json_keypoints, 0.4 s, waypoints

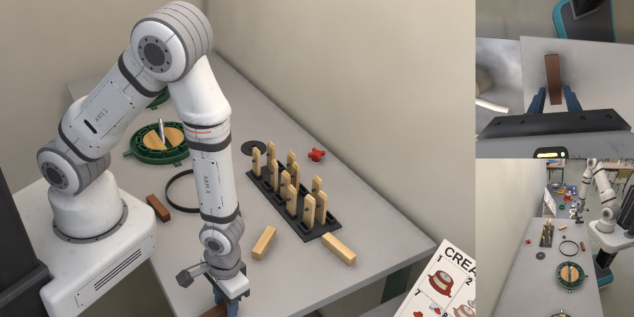R 136 -324 26, -1 1 -100, 26 97 0, 37. Base. Camera -333 -760 896, 62 51 -60, 63 -78 -2
{"arm": {"points": [136.2, -325.0, 145.7, 128.2, -351.8, 25.6, 142.9, -296.7, 25.8]}, "base": [0.0, 0.0, 0.000]}

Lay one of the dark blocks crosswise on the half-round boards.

{"arm": {"points": [136.3, -325.0, 145.4, 131.2, -340.8, 25.4, 140.0, -307.9, 25.5]}, "base": [-0.2, 0.0, -0.001]}
